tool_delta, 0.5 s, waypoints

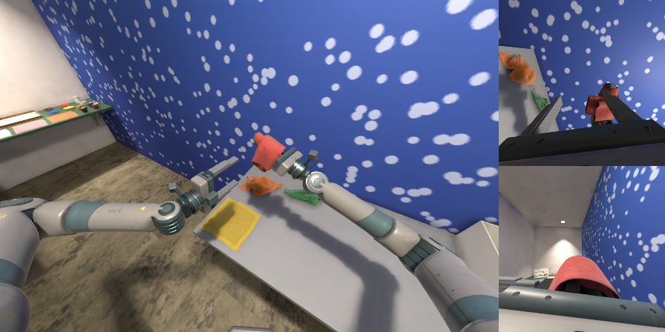R 33 319 542, -72 -33 61, 59 16 79, 6. L -56 416 454, 61 8 79, 5 -100 6, 100. Base. Head 3 40. Camera 853, 0 65 76, 100 0 0

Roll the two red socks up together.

R474507499498493543499 L500500500 B500500500 E500500
